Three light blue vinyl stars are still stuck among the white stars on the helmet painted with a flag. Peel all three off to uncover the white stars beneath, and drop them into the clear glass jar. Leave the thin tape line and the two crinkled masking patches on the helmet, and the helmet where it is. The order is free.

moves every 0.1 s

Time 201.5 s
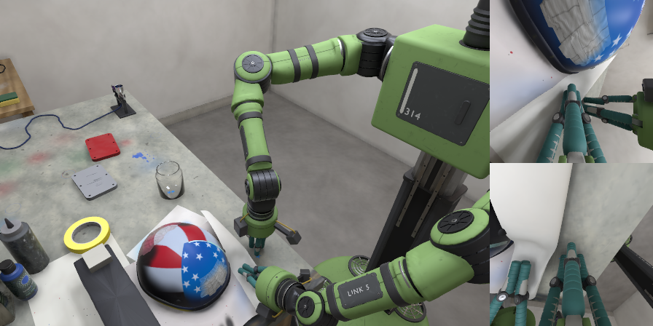C539 R508670383497600505501495600018e504576439 L500669364442547567460412527003e584594327

R500505500
hold
hold
hold
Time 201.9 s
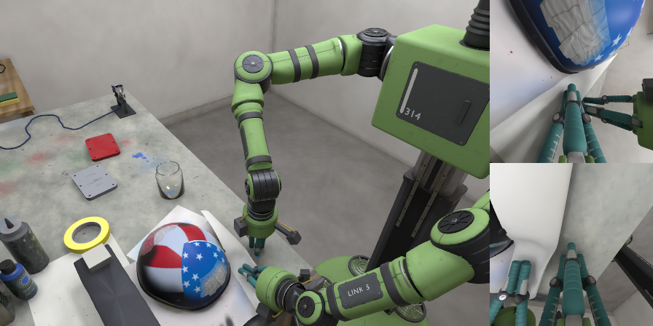C539 R508670383497600504501496600018e504576439 L500669364442547567460412527003e584594327

R501504502
R502504502
R503504503
R504504503
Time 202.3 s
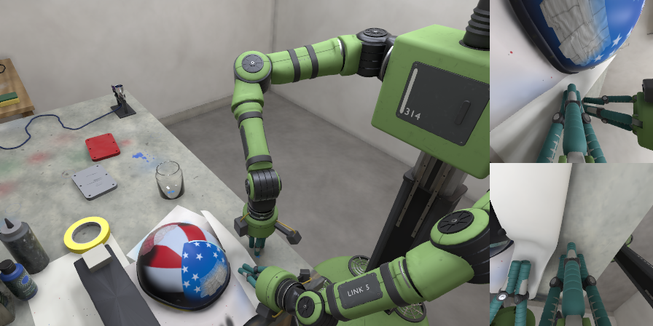C539 R508670383497600504501496600018e504576439 L500669364442547567460412527003e584594327

R504504503
R505504504
R505504504
hold
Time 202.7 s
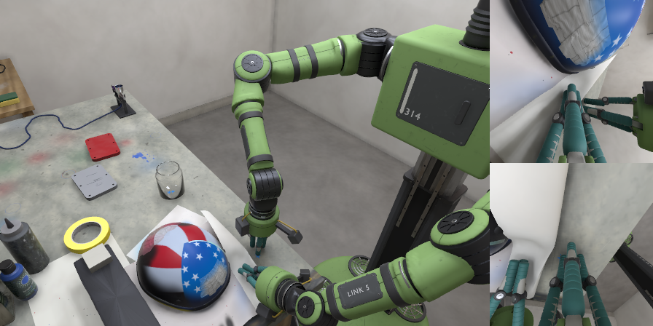C539 R509670383497600504501496600018e504575439 L500669364442547567460412527003e584594327

hold
hold
hold
hold
hold
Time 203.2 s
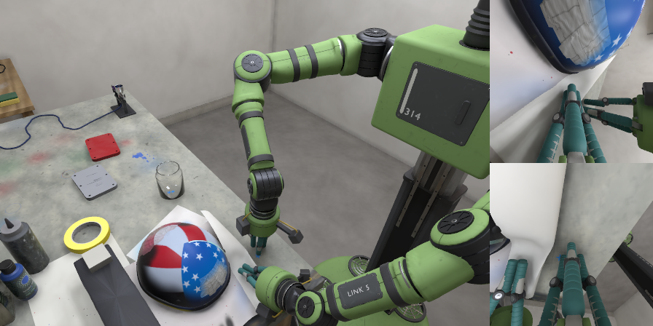C539 R509670384497600504501496600018e504575440 L500669364442547567460412527003e584594327

R501501502
R499498501502500500500
R498497501505500501500
R496497501508500503500
R495497500511500505500
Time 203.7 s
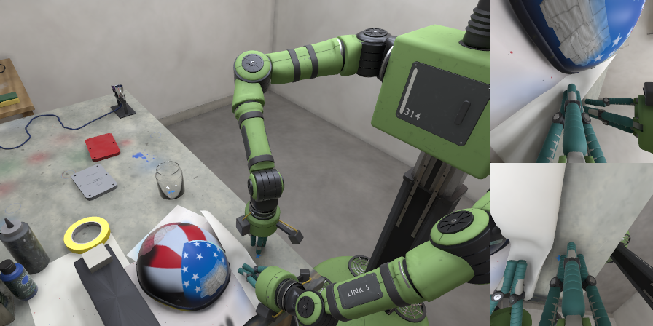C539 R509669384496600508501492600018e504575438 L500669364442547567460412527003e584594327

R494498501512500505500
R496499501509500504500
R497501501
R499503501
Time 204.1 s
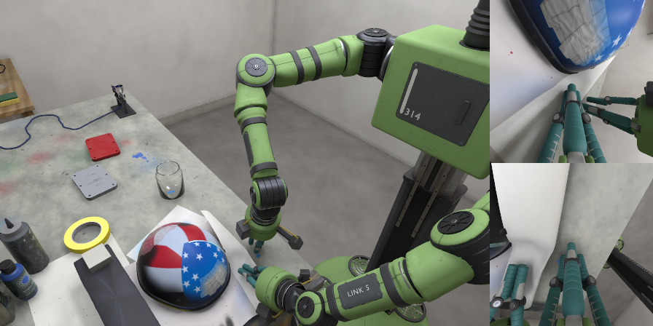C539 R508669384492598518501482598018e505575432 L500669364442547567460412527003e584594327

R499504500
hold
R499504500
hold
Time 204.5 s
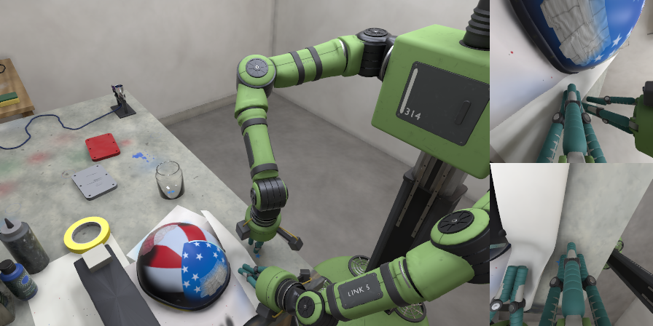C539 R507669384491598518502482598018e505575432 L500669364442547567460412527003e584594327

hold
hold
R499503500501500500500
R499503499
